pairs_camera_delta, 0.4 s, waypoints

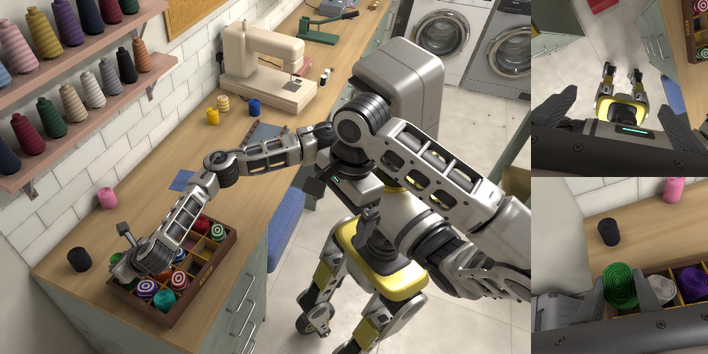R -380 220 969, -65 21 73, 49 -62 61, 36. L 128 69 653, -1 70 71, -48 -63 61, 110. Base. Camera 993, 1 -70 -71

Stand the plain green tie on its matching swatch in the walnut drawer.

R: position x=-1 y=+3 z=+0 rotation rx=-0.1 ry=-0.2 rz=-0.1 grip=-1 | L: position x=+0 y=+0 z=+0 | base forward=+0 left=+0 turn_left=+0.0
